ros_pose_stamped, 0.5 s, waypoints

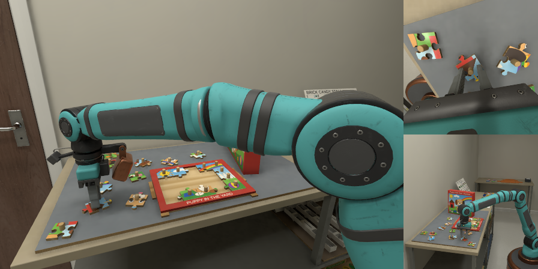R 447 724 33, 0 0 -100, 94 34 0, 28. Camera -70 429 400, 95 0 -31, 0 -100 1
pose: {position: {x: 0.4466, y: 0.7238, z: 0.0335}, orientation: {x: -0.576, y: -0.817, z: 0.003, w: 0.001}}
gripper: {position: 0.0283}

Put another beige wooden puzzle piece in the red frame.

pose: {position: {x: 0.4468, y: 0.7240, z: 0.0311}, orientation: {x: -0.573, y: -0.820, z: 0.003, w: 0.001}}
gripper: {position: 0.0003}
